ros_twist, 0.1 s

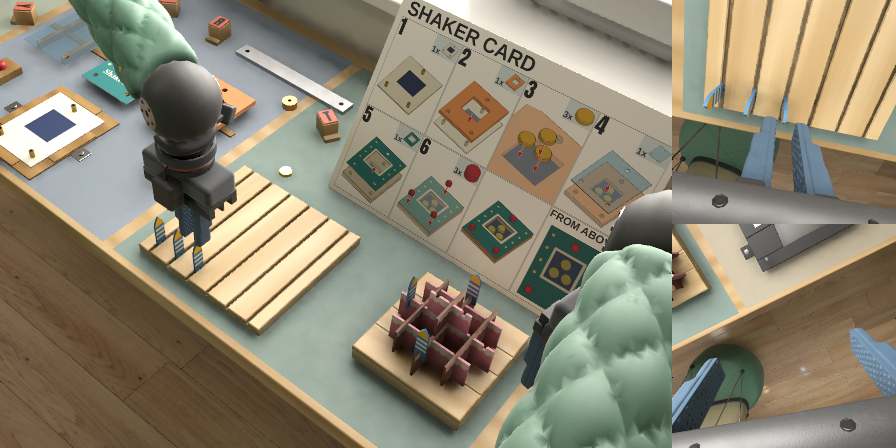R 634 -577 283, 0 0 -100, 0 -100 0, 110. L 566 -48 89, 0 0 -100, 23 -97 0, 16. Camera 222 -719 903, 45 52 -73, 79 -61 5

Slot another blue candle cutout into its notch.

right_twist: {linear: {x: 0.000, y: 0.000, z: 0.000}, angular: {x: 0.00, y: 0.00, z: 0.00}}
right_gripper: {position: 0.110}
left_twist: {linear: {x: -0.002, y: -0.003, z: -0.077}, angular: {x: 0.00, y: 0.00, z: 0.00}}
left_gripper: {position: 0.016}
